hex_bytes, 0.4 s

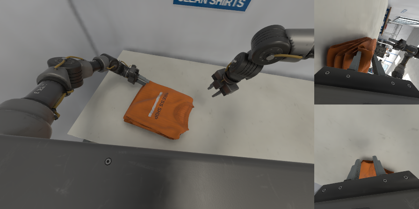R 293 470 352, -8 98 19, 37 21 -90, 36. L -67 551 479, 88 31 -35, 29 -95 -12, 33. Base. Head 5 60. Camera 642, 0 87 50, 100 0 0

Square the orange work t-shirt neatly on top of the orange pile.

800800800800800800ABF8027E7807800800800C67800800800800800
